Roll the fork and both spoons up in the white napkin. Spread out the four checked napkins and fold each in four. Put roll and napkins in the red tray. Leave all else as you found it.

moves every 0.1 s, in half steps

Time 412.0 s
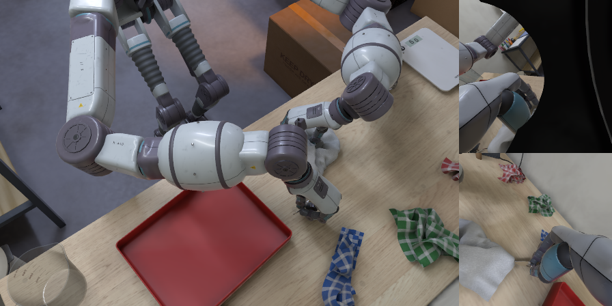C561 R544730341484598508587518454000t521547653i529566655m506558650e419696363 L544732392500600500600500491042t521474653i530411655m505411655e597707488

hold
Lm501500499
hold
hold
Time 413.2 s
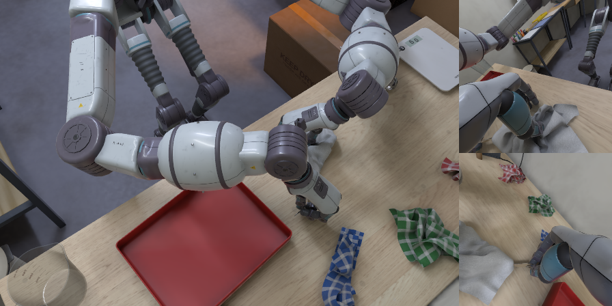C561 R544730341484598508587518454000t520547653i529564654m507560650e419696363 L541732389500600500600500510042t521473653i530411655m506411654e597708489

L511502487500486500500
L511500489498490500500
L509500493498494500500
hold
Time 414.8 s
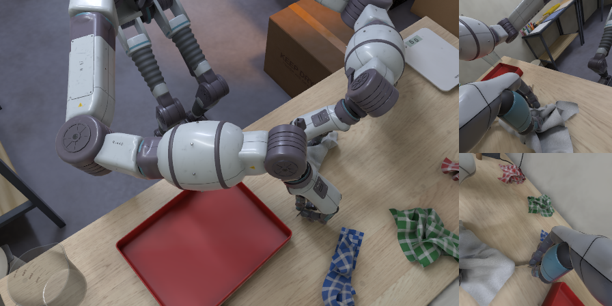C561 R544730340485598508587517454000t516547653i531564654m505561651e419696363 L546732386500600500598500521018t522461653i531423654m506422654e598707491

L504502496t502481494i499512496m500508497
Lt500492498i499505499m500504499
Rt502529487 Lt500500501i499501500
Lt500503501i500499501m500500501
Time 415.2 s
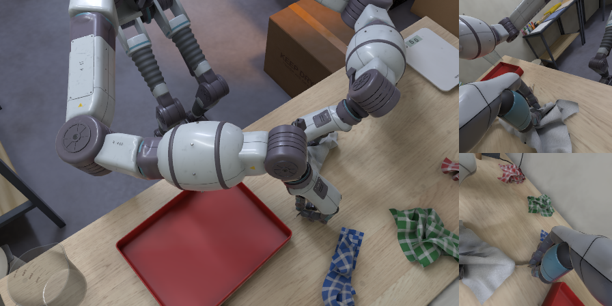C561 R544730340485598508587517454000t517547653i531564654m506561651e419696363 L547732385500600500598500522002t522451650i530430652m506428653e599707491

Lt500504501
Lt499504502
Rt503530487 Lt499504501i500497501
hold
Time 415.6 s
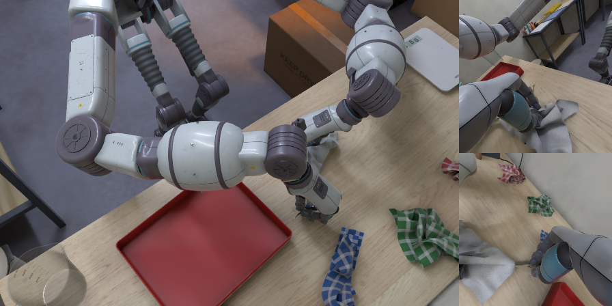C561 R544730340485598508587517454000t517547652i531564654m506561651e419696363 L547732385500600500597500522006t522456652i530430653m506427654e599707491

hold
Lt500501501m500500501
Rt504530488 Lt500502501
Li499497501
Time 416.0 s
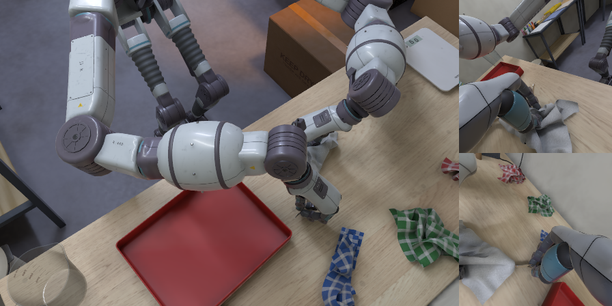C561 R544730340485598508587517454000t517547652i531564654m506561651e419696363 L547732385500600500597500522008t522457652i530430653m506427654e599707491

L500500502t500505501i500493502m500496500
Rt505530487 L500500504t500511501i500486502m500489500
L499500508t500515500i500483501m500484500
L499498508t500513500i500484500m500487500
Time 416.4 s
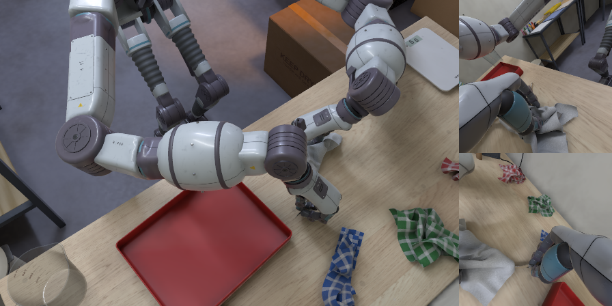C561 R544730340484598508587518454000t517547653i531564654m506561651e419696363 L547732386500600500597500522029t522467653i530418655m506416655e599707492

L499496508t499510500i499488500
Rt506530487 L501494506t500504500i499492500m500498500
L501486506500496500500t500501500
L501478506500492500500t500499500
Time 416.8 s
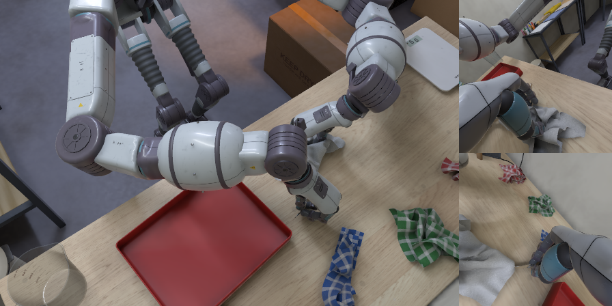C561 R544730341484598508587518455000t518547653i531564654m506561651e419696363 L547731388500600500597500523047t521475653i529406654m506409655e600707494

L499470506500490500500
L500466504500490500500i500502500
Rt507530487i498487494 L500466502500490500500t500497500i500501500m500502500
L500468502500490500500t500493499i500504500m500503499
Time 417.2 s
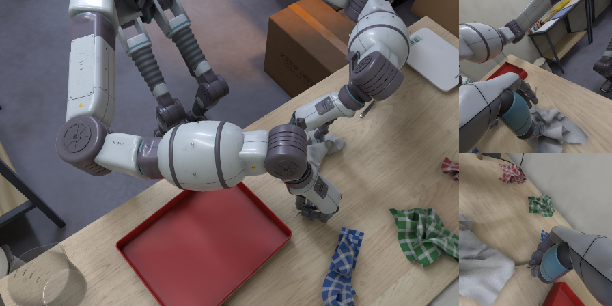C561 R544730341484598508587518454000t518547653i530564654m506561650e419696363 L547724389500600500595500530045t522474653i529407654m506410655e601704495

L500474502500490500500t500501500m500500499
L502478502500492500500t500503500m500499500e507484507
L502488502
hold
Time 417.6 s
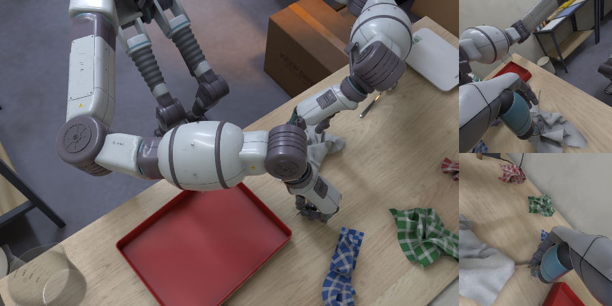C561 R544730341484598508587518454000t518547653i529564654m506561650e419696363 L547719389500600500593500536043t521474653i529410654m506410654e602701496

hold
Rt508530487i500487495
L500500500
hold
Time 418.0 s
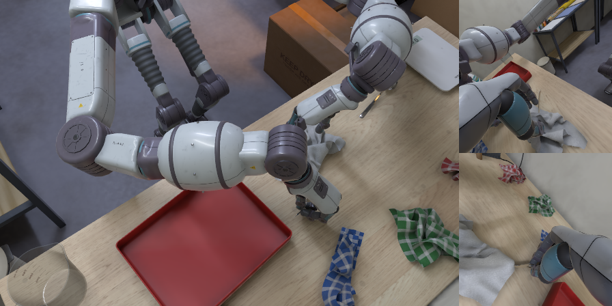C561 R544730341484598508587518454000t519547653i529564654m506561650e419696363 L547719389500600500593500536044t521475653i529410654m506410655e602701496

L500494502500494500500
L500488504500486500500
R500498500500500504500 L499482506500478500500
R502498500499502506500 L497480508500474500500
